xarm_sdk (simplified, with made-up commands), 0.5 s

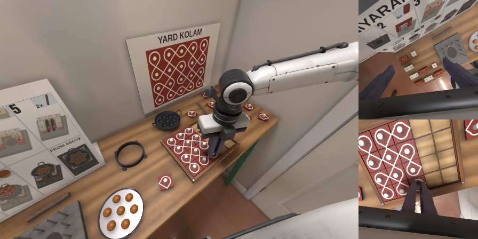R 365 -209 31, 0 0 -100, -6 -100 0, 10. L 275 430 238, 0 0 -100, 0 -100 0, 128. Base. Head -16 45. Camera 148 -22 450, 68 -19 -71, -27 -96 0
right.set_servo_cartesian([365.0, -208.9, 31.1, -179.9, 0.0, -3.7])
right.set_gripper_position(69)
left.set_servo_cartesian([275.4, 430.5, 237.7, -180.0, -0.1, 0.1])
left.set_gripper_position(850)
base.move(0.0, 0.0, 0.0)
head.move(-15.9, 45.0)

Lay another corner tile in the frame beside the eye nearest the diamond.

right.set_servo_cartesian([365.0, -209.0, 32.0, -179.9, 0.0, -3.6])
right.set_gripper_position(269)
left.set_servo_cartesian([275.5, 430.4, 237.7, -180.0, -0.1, 0.1])
